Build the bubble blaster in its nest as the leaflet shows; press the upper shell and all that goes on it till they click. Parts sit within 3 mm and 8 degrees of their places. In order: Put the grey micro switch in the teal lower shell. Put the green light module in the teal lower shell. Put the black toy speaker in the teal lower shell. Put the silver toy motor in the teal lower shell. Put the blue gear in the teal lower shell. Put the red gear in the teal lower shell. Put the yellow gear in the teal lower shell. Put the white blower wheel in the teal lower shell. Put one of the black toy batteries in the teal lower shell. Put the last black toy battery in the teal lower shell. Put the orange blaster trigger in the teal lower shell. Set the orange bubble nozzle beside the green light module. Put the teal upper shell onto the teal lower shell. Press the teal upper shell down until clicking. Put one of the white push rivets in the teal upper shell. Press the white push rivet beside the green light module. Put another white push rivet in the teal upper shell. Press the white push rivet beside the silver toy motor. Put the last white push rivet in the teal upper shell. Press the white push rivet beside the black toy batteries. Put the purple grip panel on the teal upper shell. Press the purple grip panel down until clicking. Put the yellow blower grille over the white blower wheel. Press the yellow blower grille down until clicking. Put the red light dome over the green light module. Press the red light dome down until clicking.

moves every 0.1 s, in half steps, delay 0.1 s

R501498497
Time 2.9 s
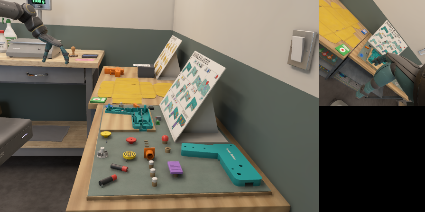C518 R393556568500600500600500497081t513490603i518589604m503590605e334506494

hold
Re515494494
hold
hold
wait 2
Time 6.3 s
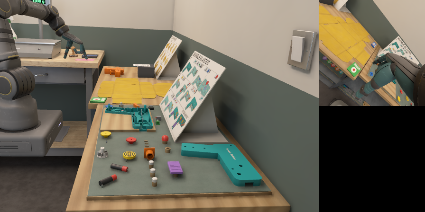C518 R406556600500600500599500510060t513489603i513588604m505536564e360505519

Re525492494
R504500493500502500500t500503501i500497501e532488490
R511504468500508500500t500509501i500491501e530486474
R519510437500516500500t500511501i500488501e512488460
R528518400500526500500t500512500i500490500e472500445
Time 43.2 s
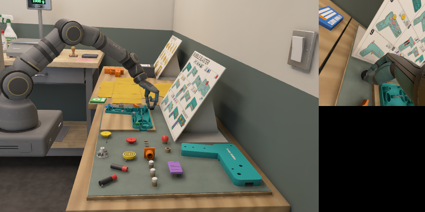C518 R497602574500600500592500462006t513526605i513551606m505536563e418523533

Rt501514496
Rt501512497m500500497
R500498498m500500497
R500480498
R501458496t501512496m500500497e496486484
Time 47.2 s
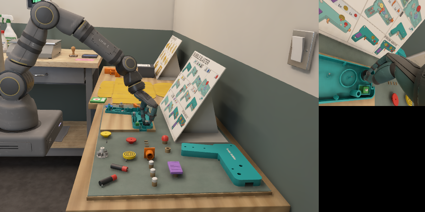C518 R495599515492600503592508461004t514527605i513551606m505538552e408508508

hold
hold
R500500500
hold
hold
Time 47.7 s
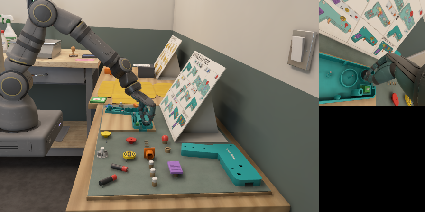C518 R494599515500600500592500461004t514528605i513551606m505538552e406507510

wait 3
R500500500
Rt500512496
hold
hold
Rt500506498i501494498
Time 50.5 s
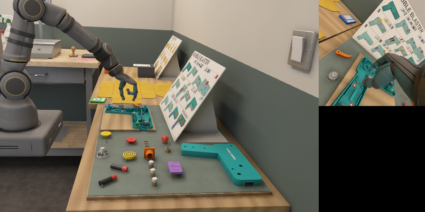C518 R472590557500600500600500499018t513518604i513561606m506537562e392503513

R463516567502480501500
R480520536
hold
R497508505500498500500
hold
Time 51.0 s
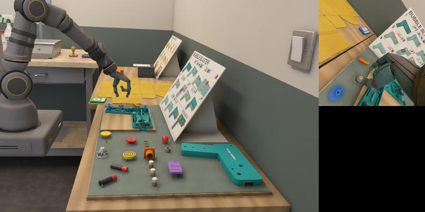C518 R464591570500600500599500512018t513518604i513561606m506537562e393503515

R500500500
hold
hold
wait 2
R499518496
R497538495
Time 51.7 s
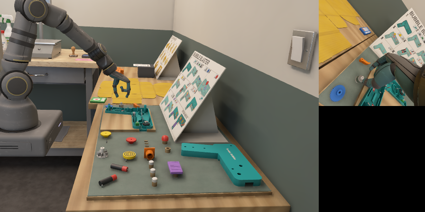C518 R464592571500600500599500513018t513518604i513561606m506537562e393503515

R496550493
R499552494
R499542496
R500530498t500502500i500495499
R500518498t500504500i500493499
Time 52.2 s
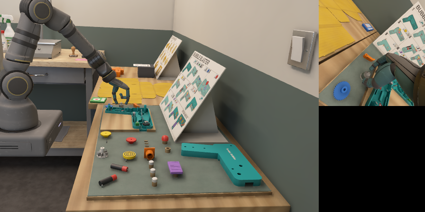C518 R463600570500600500599500513018t513518604i513560606m506537562e396505518

R501510498i500494500
Rt500504500i500496500
Rt500503500i500496500
Rt500503500i501495500
Rt500501500i500498500
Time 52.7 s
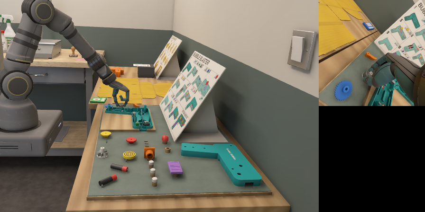C518 R463602570500600500599500513010t513523604i513553606m506537562e397505519

Rt500505499i501495498m500500499
Rt500509498i501491497m500500497
Rt501510497i502490496
Rt501511497i501490497m500500497
R500496498m500500497
R501478498
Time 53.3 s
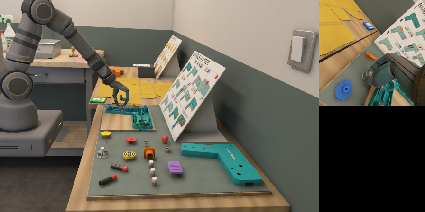C518 R463602570500600500599500513008t513524604i513551605m506537559e397505519

R507456494500500502500m500500497
R531442478500500508500
R563438457498500517500
R595448435498500525500m500500498
R616462421497498530500
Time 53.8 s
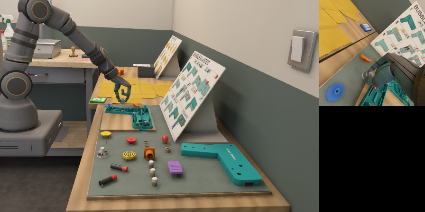C518 R467595568497600499599503512008t513524604i513552605m506537555e396504516

R614490422497498530500e583528477
R600516431498498525500m500501498
R568538452
R539548474
R515538488
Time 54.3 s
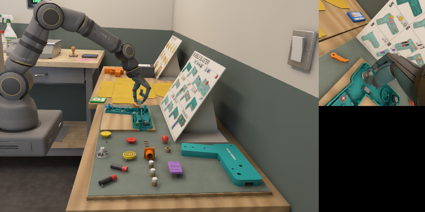C518 R486593555479598497597521513008t513524604i513552605m506538553e410509512

hold
R500510498
hold
hold
hold
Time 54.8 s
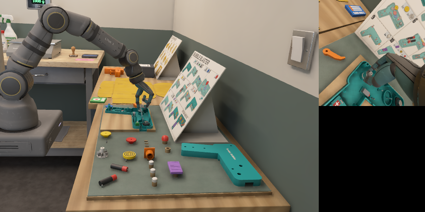C518 R487598553478598497597522513008t513524604i513552605m506538552e413511513

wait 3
R501498498500500502500
R501500498
R501504498
R501508498
hold
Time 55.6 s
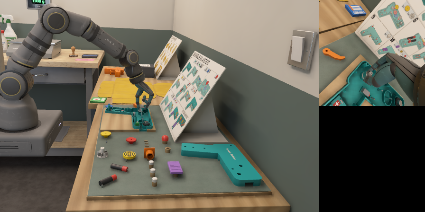C518 R488598553478597498597522513008t513524604i513552605m506538552e413511512

R502504500
R504502499500500498500
R504500499500500494500
R500500498501500487500
R498500499503500479500
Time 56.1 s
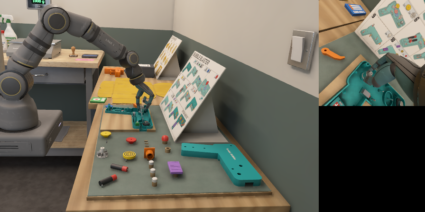C518 R488599553479598497597521513008t513524604i513552605m506538552e413511513

R495500497502500475500
R493500498503500472500
R493500498504500474500
R493500498503500479500
R494502500
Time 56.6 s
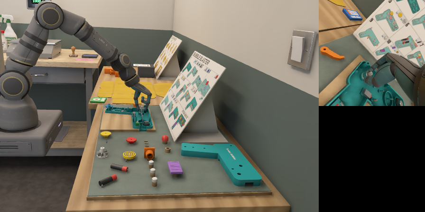C518 R487600553495600499599505513008t513524604i513551605m506538552e408508515

hold
R500502498501500498500
hold
hold
hold
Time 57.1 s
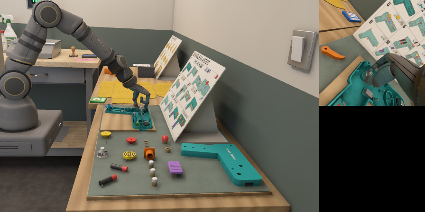C518 R487600553500600500599500513008t513524604i513552605m506538552e406508516

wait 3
R500502498
R500506498t500508498i501492498
R500508498t500503499i500497499
Rt500499500i500501500
R498504499t500499500i500501500
Rt500498500i500502500
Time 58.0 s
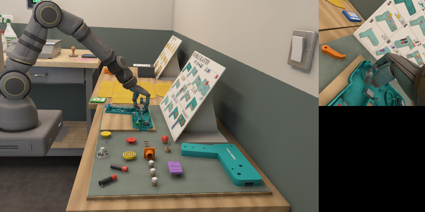C518 R487601553500600500599500513010t513523604i513553605m506538552e406508516

Rt500498500i500502500
R498498499t500498500i500502500
R498494499t500499500
R500488500i500503500m500499503
R500470500m500499505
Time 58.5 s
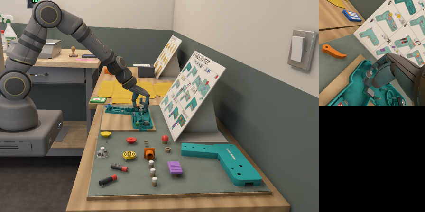C518 R487601553500600500599500513014t513521604i513556606m506538552e406508516

R497450503t500502501i500499500m499499510
R474436513t500503500i500494499m499500507
R446436530t500502500i500498500m500500505
R413452549
R392472562
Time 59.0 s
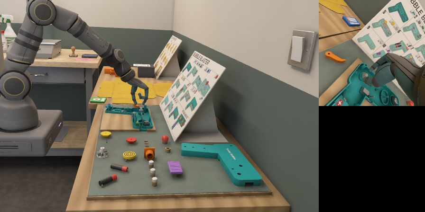C518 R484593555500600500599500513010t513523604i513554605m505537562e401505514

R379488570
R376496573
R376498571
R383502567
R408512552
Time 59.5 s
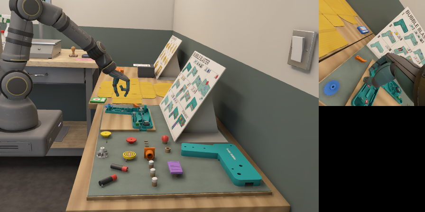C518 R462589568500600500599500513011t513523604i513555606m506536563e389502513

R437524535
R466524519
hold
hold
hold
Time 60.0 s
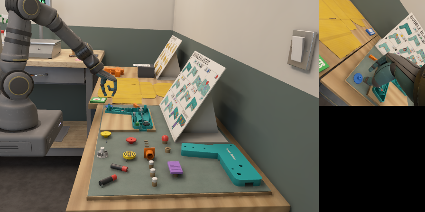C518 R449592575500600500599500513011t513523604i513555606m506536563e387502514

hold
hold
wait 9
R501520498
R503538497
R503552497
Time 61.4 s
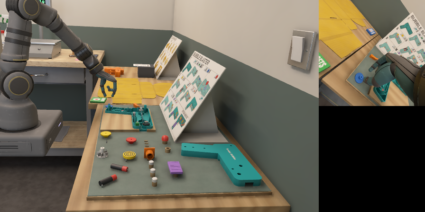C518 R449594575500600500599500513011t513523604i513555606m506536563e387502514

R502552500
R501542498
R500530498t500502500i500497500
R501518498t500504500i500494500
R501510498t500504500
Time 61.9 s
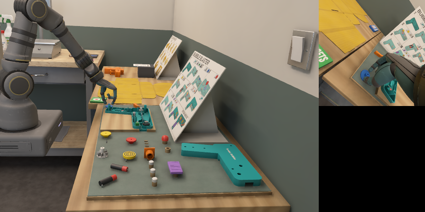C518 R449602575500600500599500513009t513524604i513554606m506536563e392503518

Rt500504500i501494500
Rt500504500i501494500
Rt500504500i501494500
Rt500501500i501496499
Rt500505498i501493497m500500498
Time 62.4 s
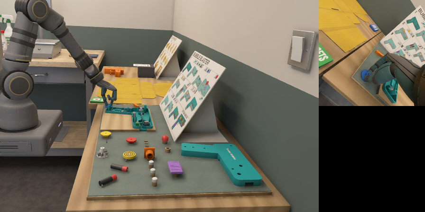C518 R449603575500600500599500513002t513528605i513548607m506536563e393504519

Rt500506498i501493497m500500497
Ri501496498
Rt501506498i500499498m500500497
R502496500t501505499i500500499m500500497
R501476498t501506498
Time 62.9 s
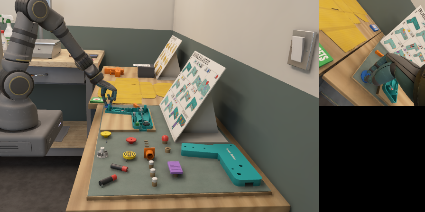C518 R449603575500600500599500513002t513527604i514546606m506537559e393504519

R510454491t501505499
R536446464
R568450433
R596466406
R614478389
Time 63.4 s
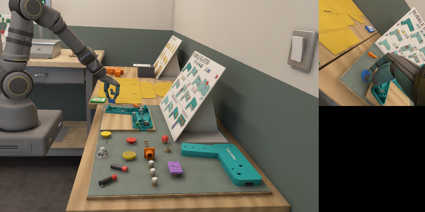C518 R455596569499600500599501513001t513528604i514548606m506537557e389502515

R622486380
R627490375500500498500
R627492375
R622494378i501495498
R601508400t501505499i501493498
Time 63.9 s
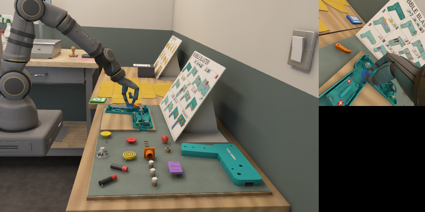C518 R478593547499600500599501513001t513528604i514548606m506537557e393503511

R572520426m500500499
R543520456t501506498
Rt500505499i500496499
Rt500504499
R501502498
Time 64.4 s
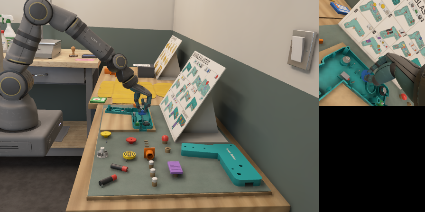C518 R489596536500600500599500513001t513528604i513547606m506537556e402505509

Ri501495498m500500501
hold
hold
hold
hold
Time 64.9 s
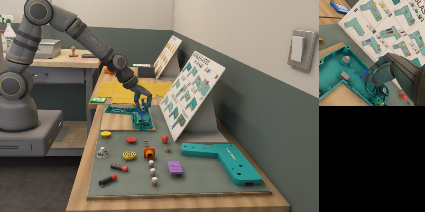C518 R489596536500600500599500513001t513528604i514547606m506537557e402505509

R500506500
R500512500
hold
hold
hold
hold
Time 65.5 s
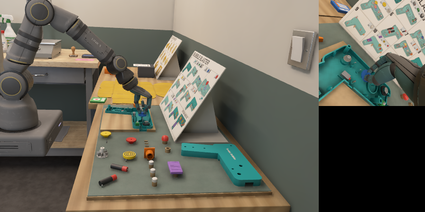C518 R489598536500600500599500513001t513528604i514547606m506537557e403505510

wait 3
R501506498
R501512498
R501518498
R502520500t500503499i500497499
R502516500t500501500i500499500
